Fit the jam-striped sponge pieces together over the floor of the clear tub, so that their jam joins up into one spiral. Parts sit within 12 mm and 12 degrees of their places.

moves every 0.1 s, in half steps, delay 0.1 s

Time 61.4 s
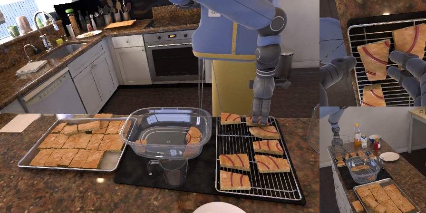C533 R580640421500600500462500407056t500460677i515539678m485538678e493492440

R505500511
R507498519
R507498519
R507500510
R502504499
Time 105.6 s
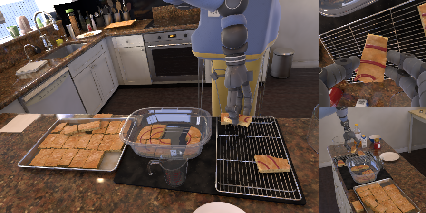C533 R545615397502596473565519573044t500466677i515532678m485532678e455484461

R412494540501552489500e423506557
R410496540505552490500e429504558
R410496540508552491500e435508556
R413500539517548493500e445510549
R415502537525546493500e456510542
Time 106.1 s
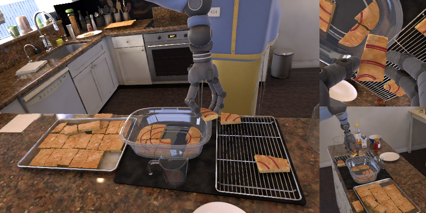C533 R519614408499598479594508534043t500467676i515532678m485532678e436486477

R414502535527544494500
R412504535526542495500
R418508534520538496500
R430510531514530498500e467514537
R451514524508520500500
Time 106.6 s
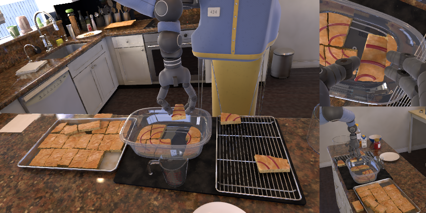C533 R495617418500600498600500497043t500467676i515532678m485532678e423489489

R473516514504512501500
R489510505
R498502501501502502500
R502498501
hold
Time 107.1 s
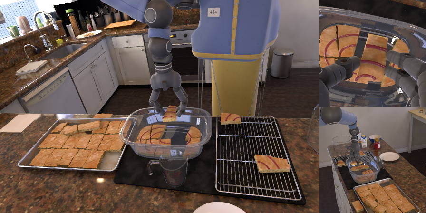C533 R491619420500600500600500491043t500467676i515532678m485532678e421491491

hold
hold
R504498499
hold
hold
hold
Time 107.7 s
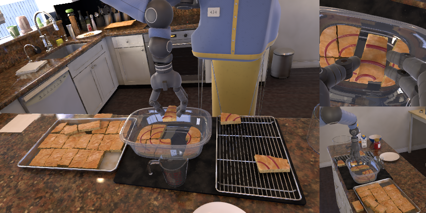C533 R491619420500600500600500491043t500467676i515532678m485532678e422491491

R504524501
R504550501
R504570499498502501500e495548483
R504578499e498550480
R504574501
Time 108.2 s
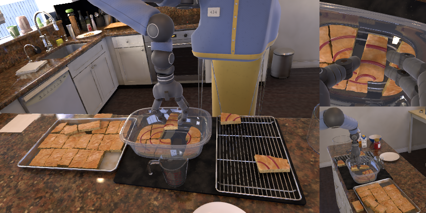C533 R492634419500600500600500491043t500467676i515532678m485532678e421501487

R502562501
R504540501
R504524501t500501500
R502512501500500500500i500499500m500499500
R502504501501500502500t500499500i500501500m500501500
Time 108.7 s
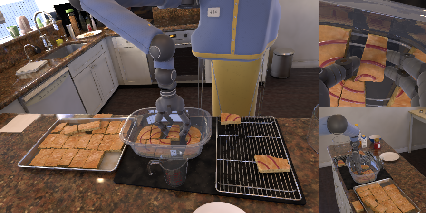C533 R492645420500600500600500491043t500467676i515532678m485532678e421509484

R504494501502500514500t500498500i500503500m500503500
R509488502502500529500t500496500i500504500m500504500
R510486499504500536500t500497500e581462421
R506486500504500536500m500502500e591464420
R498486501504500534500e592454430
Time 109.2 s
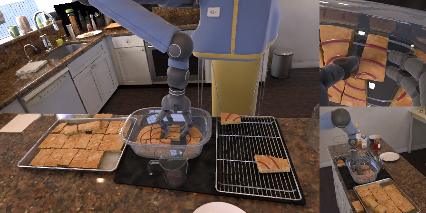C533 R492643420477597502597523491050t500463676i515536678m485536678e437501469

R488488503502500530500e594454438
R482492503502500520500e558468465
R482496503
R484496502
R492498502
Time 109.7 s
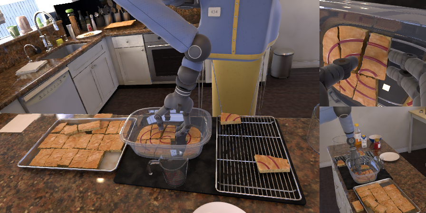C533 R487642420463593503592537491051t500463676i515536678m485536678e448494462

hold
hold
R504496501
hold
hold
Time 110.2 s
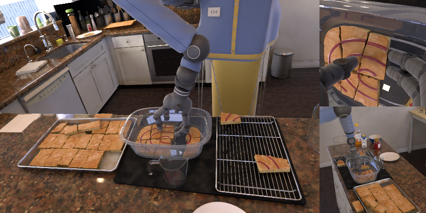C533 R487642420463593503592537491051t500463676i515536678m485536678e448494462

hold
R506486500500502500500
R508472500
R513454501500500494500
R516440499499498488500t500497500i500502500m500502500
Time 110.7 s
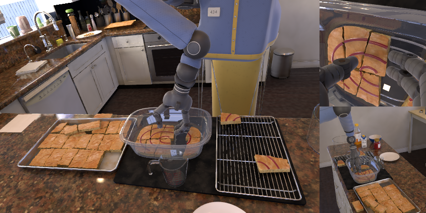C533 R488637420465593504593535491051t500463676i515536678m485536678e447490464

R524428489499494490500e492456529
R540426478502486493500t500498500
R569438457497474490500
R587456442489466484500
R587472442484464480500e486500510
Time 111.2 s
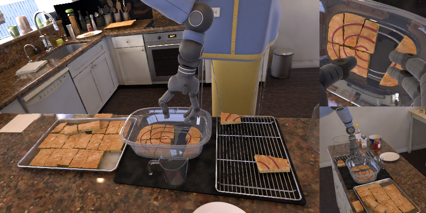C533 R502620411475597495597525507055t500461676i515538678m485538678e448480468

R583482447478462475500e469508521
R581490450477460477500
R586492444476458482500
R594494438485454492500e514524475
R602498433492452500500e553512452
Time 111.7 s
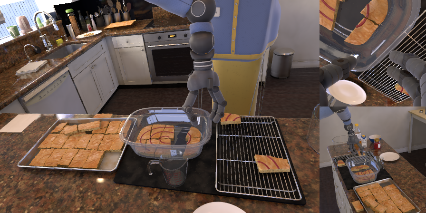C533 R526617395498596473589514542055t500461676i515538678m485538678e447483467

R607502432497454505500e573508442
R607504430502454508500e582508439
R601508432513456509500
R597514433525458507500e603552423
R594524436529462506500e598590420
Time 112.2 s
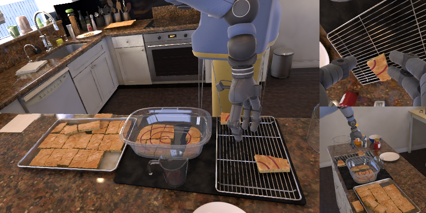C533 R554619375502599483562512577055t500461676i515538678m485538678e474488448

R587536440527466507500e601612423
R570548453518472505500e595596439
R552556471509478504500
R529550485502486501500
R508538498500494500500
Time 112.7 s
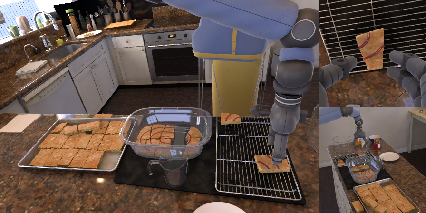C533 R571633364500600501541499591055t500461676i515538678m485538678e496509434

R499522502498498501500
hold
hold
hold
hold
R501498502
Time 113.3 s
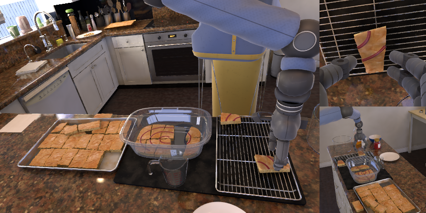C533 R571636364500600500540500592055t500461676i515538678m485538678e496510434

R499498502
hold
R499498502
hold
hold
